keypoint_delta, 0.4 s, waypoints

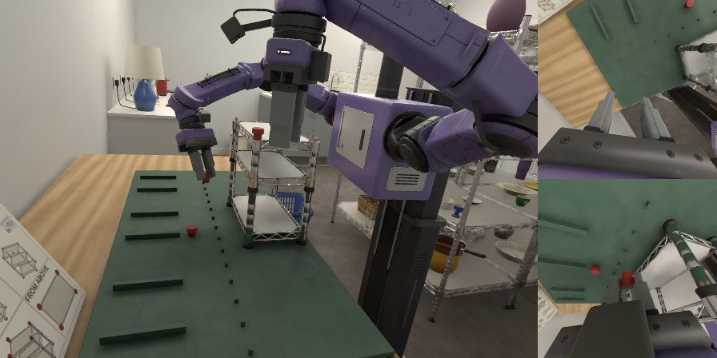R -143 280 830, 36 86 -35, 69 1 72, 24. L 32 85 455, 0 100 0, 35 0 94, 42. Base. Camera 407, 3 32 95, 100 -10 0

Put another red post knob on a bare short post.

R505353568517499517484499483 L500500500 B500500500
